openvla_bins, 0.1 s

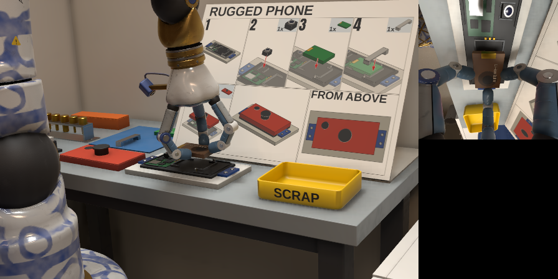R -9 22 1039, 17 94 29, 86 -29 42, 37, tips 0 -30 133, 24 15 134, -18 10 130. Camera 329, -6 -96 -26

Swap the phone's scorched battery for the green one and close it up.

132 126 124 133 120 115 40 128 128 128 128 127 127 128 128 128
